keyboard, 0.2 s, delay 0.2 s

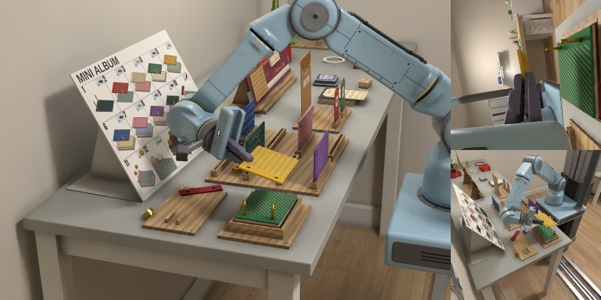R 27 563 1326, 57 18 -80, -25 97 4, 3. Camera 683, -1 38 93, 100 2 0

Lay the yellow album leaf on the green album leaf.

> a1 f10 s3 k1 l3 x3
